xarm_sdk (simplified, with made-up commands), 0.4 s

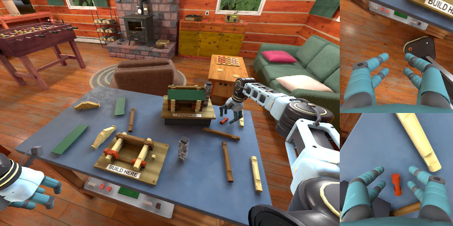R 521 -567 27, 7 1 -100, -98 -17 -7, 50, tips 19 -33 131, 19 33 131, -19 33 131, -19 -33 131. L 381 243 140, 0 0 -100, -37 -93 0, 31, tips 18 24 131, 19 -23 131, -19 -24 131, -19 24 131. Base. Head -23 42. Camera 130 -34 572, 68 -29 -67, -39 -92 0
right.set_servo_cartesian([521.4, -567.1, 26.9, -175.8, -0.3, -80.0])
right.set_gripper_position(377)
right.move_thumb(18.6, -32.9, 131.3)
right.move_index(18.6, 32.9, 131.1)
right.move_middle(-18.6, 32.7, 130.8)
right.move_ring(-18.6, -32.7, 131.0)
left.set_servo_cartesian([380.7, 242.8, 139.9, -179.9, -0.2, -21.9])
left.set_gripper_position(237)
left.move_thumb(18.5, 23.9, 131.3)
left.move_index(18.6, -23.5, 131.0)
left.move_middle(-18.6, -23.9, 130.9)
left.move_ring(-18.6, 23.7, 130.6)
base.move(0.0, 0.0, 0.0)
head.move(-23.0, 41.9)

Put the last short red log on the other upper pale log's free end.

right.set_servo_cartesian([507.5, -543.7, 25.1, -179.4, -0.1, -73.7])
right.move_thumb(18.7, -32.5, 131.1)
right.move_index(18.6, 33.0, 130.9)
right.move_middle(-18.6, 32.5, 130.6)
right.move_ring(-18.6, -33.0, 131.0)
left.set_servo_cartesian([380.7, 243.0, 139.9, -180.0, -0.2, -21.9])
left.set_gripper_position(239)
left.move_thumb(18.5, 24.0, 130.9)
left.move_index(18.6, -23.8, 130.6)
left.move_middle(-18.6, -23.6, 130.8)
left.move_ring(-18.6, 24.6, 130.6)
base.move(0.1, -0.2, 0.0)
